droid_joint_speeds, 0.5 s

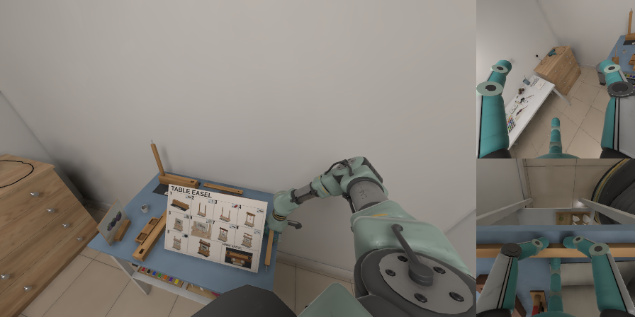R joints 65 58 -119 84 88 -42 -55, 398 -427 16, 5 4 -100, -20 98 3, 29, tips 0 -22 147, 20 12 147, -20 11 147. L joints 157 25 67 117 -35 -145 6, 215 593 665, 95 9 -30, 8 -100 -4, 142, tips 0 82 147, 71 -41 147, -71 -41 147. Torso joints 490. Base. Head -32 36. Camera 98 -46 800, 68 -42 -60, -53 -85 0

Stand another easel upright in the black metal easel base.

[0.00, 0.00, 0.00, 0.00, 0.00, 0.00, 0.00, 0.84, 0.000, -0.008, 0.000, -0.014, -0.010, 0.001, -0.005, 0.005, 0.000, 0.00, 0.00, 0.00, 0.00, 0.00, 0.00, 0.00, 0.00, 0.000, 0.000, 0.000, 0.000, 0.000, 0.000, 0.000, 0.000, 0.000, 0.000, 0.000, 0.000, 0.000, 0.00, 0.00]
